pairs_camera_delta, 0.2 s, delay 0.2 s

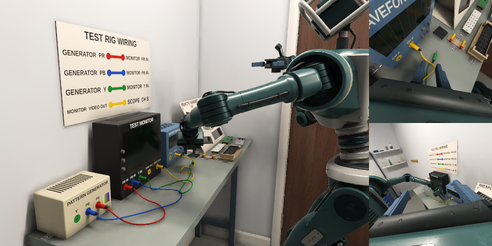R 381 -282 1259, -83 17 -54, -56 -16 81, 110. L 24 125 1176, 0 63 78, 100 0 0, 26. Base. Camera 427, 1 -98 -19

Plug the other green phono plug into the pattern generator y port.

R: position x=+0 y=+0 z=+0 | L: position x=+14 y=-5 z=+27 rotation rx=+0.4 ry=+2.7 rz=+0.5 | base forward=+0 left=+0 turn_left=+0.0
